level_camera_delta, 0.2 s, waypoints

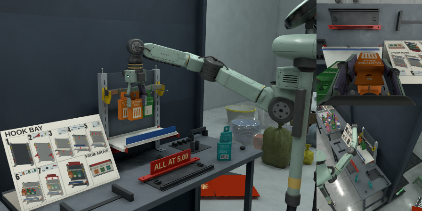R -98 260 1384, 1 100 0, -73 0 -69, 65. Base. Camera 575, 0 19 98, 100 0 0

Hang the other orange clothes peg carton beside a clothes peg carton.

R487505514500500501496
